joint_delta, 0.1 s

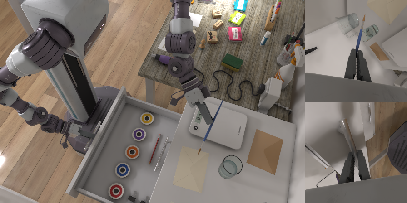R joints -55 17 -3 92 -3 23 103, 153 -251 25, 83 21 -51, -52 0 -85, 11. L joints 113 -4 -125 89 -21 -29 17, 658 -185 462, 70 -52 -49, 6 73 -68, 5. Torso joints 672. Camera 598 -596 1268, -17 46 -87, 93 37 1

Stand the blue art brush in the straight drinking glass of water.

R495501500499499502500489 L498490488451529503386495
